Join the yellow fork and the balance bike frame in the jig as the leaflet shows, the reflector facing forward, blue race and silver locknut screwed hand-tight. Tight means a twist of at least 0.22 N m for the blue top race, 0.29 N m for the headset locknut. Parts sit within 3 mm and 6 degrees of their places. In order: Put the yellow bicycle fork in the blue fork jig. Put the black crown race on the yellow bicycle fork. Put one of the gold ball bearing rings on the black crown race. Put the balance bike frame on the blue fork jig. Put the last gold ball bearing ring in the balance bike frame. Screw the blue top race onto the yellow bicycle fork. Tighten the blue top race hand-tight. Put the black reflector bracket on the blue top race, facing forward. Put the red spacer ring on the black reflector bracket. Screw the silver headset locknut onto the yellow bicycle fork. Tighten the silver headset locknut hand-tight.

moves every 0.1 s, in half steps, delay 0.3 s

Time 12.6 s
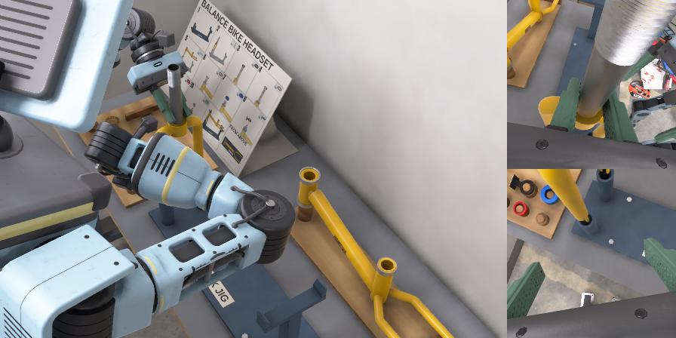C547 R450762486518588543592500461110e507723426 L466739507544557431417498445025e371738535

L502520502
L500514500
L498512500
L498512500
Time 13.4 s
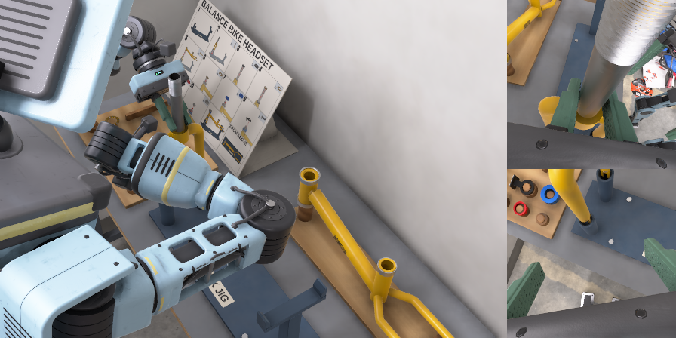C547 R450762486518588543592500461110e507723426 L466745507544557431416499446025e371741534

L500512500
L500526500
L498532500
L498532502
L500544502
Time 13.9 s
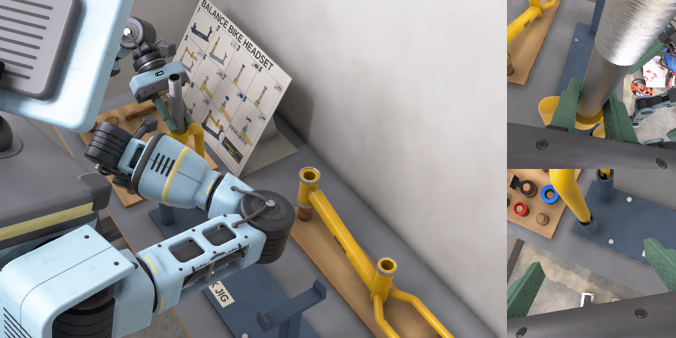C547 R450762486518588543592500461110e507723426 L466745507544557431416500446025e370741534

L500554500
L498560500
L498556500
L498542500
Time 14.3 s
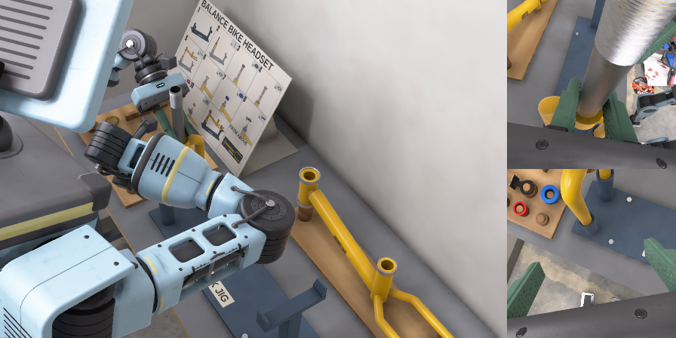C547 R450762486518588543592500461110e507723426 L466753507544557431416500446025e369745532

L500526500
L500510500
hold
hold
